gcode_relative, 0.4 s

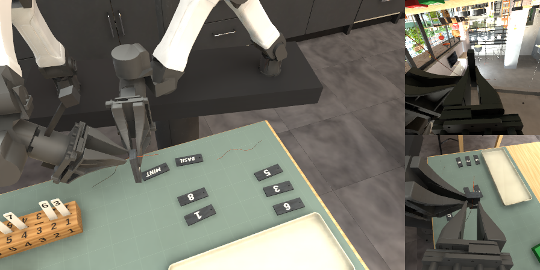R 439 -120 197, 8 79 -60, 99 -12 -3, 20. L 430 -97 162, 100 -1 1, 1 100 1, 11. Camera 812 -21 666, -65 10 -76, 15 99 0

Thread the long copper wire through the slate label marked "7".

T1 G91 G1 X-1.7 Y-50.6 Z13.6 A-1.5 B-1.2 C-5.6 S53.1
T2 G91 G1 X-6.3 Y26.4 Z-17.1 A-3.2 B11.4 C3.3 S0.8
